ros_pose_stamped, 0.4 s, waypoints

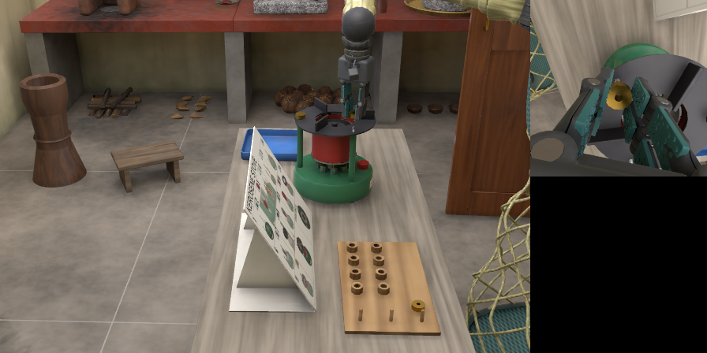R 635 -145 279, 0 0 -100, 76 -65 0, 24. Camera 1159 1412 943, -16 -87 -47, -98 19 -2
pose: {position: {x: 0.6354, y: -0.1454, z: 0.2789}, orientation: {x: 0.907, y: 0.421, z: 0.000, w: 0.001}}
gripper: {position: 0.0238}

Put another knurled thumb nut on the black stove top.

pose: {position: {x: 0.6334, y: -0.1460, z: 0.2572}, orientation: {x: 0.907, y: 0.421, z: 0.000, w: 0.000}}
gripper: {position: 0.0000}
